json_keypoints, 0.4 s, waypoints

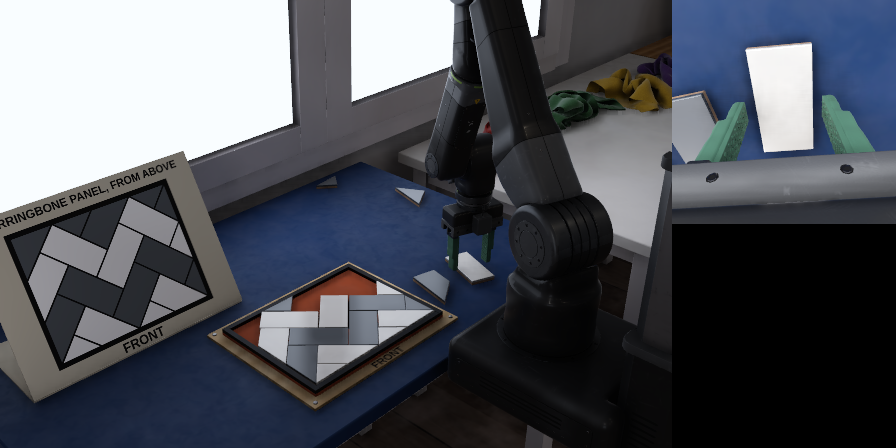R 343 -160 26, 0 0 -100, -35 -94 0, 64. Base. Camera -539 1053 903, 63 -61 -47, -70 -72 -1
{"arm": {"points": [343.3, -160.7, 145.7, 357.4, -121.0, 25.7, 328.1, -200.0, 25.7]}, "base": [0.0, 0.0, 0.000]}

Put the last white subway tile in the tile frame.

{"arm": {"points": [343.7, -160.7, 139.4, 354.4, -129.9, 19.4, 331.7, -191.1, 19.4]}, "base": [0.0, 0.1, 0.000]}
